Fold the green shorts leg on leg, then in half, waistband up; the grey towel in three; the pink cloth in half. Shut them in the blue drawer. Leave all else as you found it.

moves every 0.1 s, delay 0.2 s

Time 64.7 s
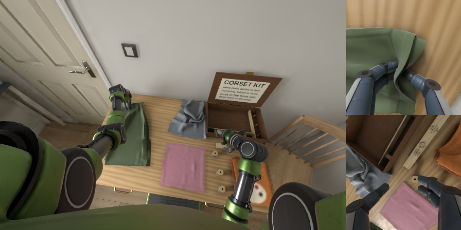C558 R566675315503597526553520418060t500461645i512538647m488538647e544653210 L413714403500600491507509599002t500500642i512481645m488482645e431637308 E508558

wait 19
L500499497501500500500
L500494494502500500500
L500486491504500500500
L501479488505500500500
L501475485507500500500t500484490i500514495m500516494
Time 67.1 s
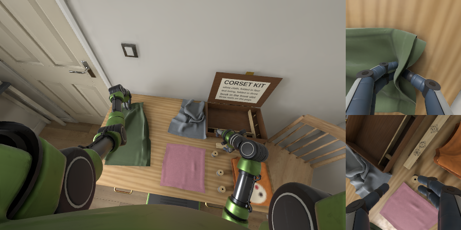C558 R566675315503597525553520418060t500461645i512538647m488538647e544653210 L413712402500600492507507599001t500500642i512482645m488483645e431638307 E508558

L501473483507500500500
L500473482507500500500
L500474482508500500500
L500476481508501500500
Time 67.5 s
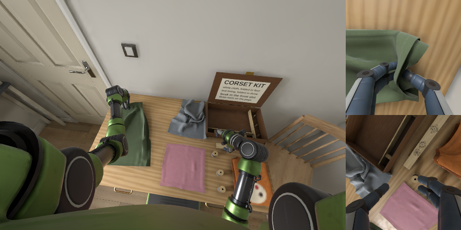C558 R566675315503597525553520418060t500461645i512538647m488538647e544653210 L413706398500600499507501600000t500500642i512482645m488483645e433645297 E508558

L500477480509501500500
L500478478509500500500
L501479477509500500500
L500479476509500500500
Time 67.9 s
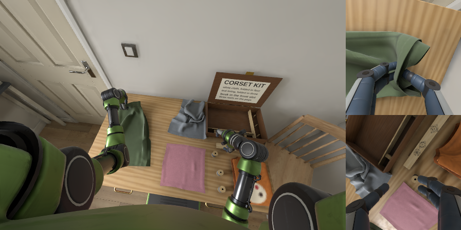C558 R566675315503597525553520418060t500461645i512538647m488538647e544653210 L413696391500599510508490599000t500500642i512482645m488484645e435650287 E508558

L500480476509500500500
L500481475510500500500
L500482475510500500500
L500483474511500500500
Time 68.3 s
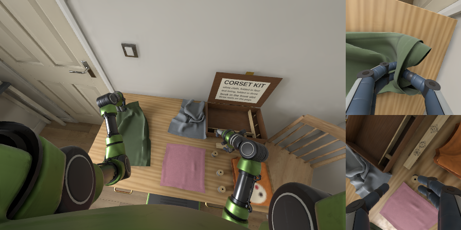C558 R566675315503597525553520418060t500461645i512538647m488538647e544653210 L413690385500598520508480598000t500500642i512483645m488484645e437654275 E508558

L499484474510500500500
L500488477509500499500m500516494
L499490482507500499500
L500494489
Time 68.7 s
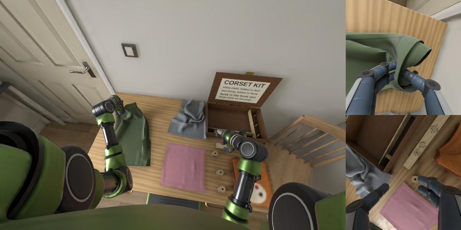C558 R566675315503597525553520418060t500461645i512538647m488538647e544653210 L413684376500594533508467594000t500500642i512483645m488484645e440656263 E508558

L500497494502500500500
hold
hold
hold
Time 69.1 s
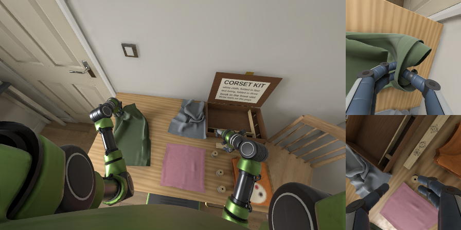C558 R566675315503597525553520418060t500461645i512538647m488538647e544653210 L413682373501593537507463593000t500500642i512483644m488484645e442657258 E508558

hold
hold
hold
L499499499
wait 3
B499499500
